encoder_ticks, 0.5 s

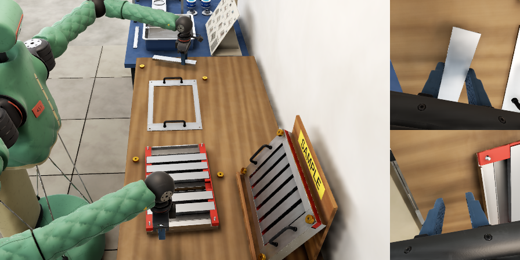R joints 101 78 -97 112 93 -92 30, 661 -515 107, 0 0 -100, -7 100 0, 35. L joints 93 77 -95 100 -90 88 10, 708 599 53, 0 0 -100, -22 -98 0, 36. Torso joints 576. Base. Camera 747 -1233 1154, 1 75 -66, 100 0 2
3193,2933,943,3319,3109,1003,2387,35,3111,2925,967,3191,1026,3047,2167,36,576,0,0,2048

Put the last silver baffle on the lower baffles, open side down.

3193,2933,943,3319,3109,1002,2387,35,3146,2872,961,3287,1043,3069,2071,27,575,0,0,2048
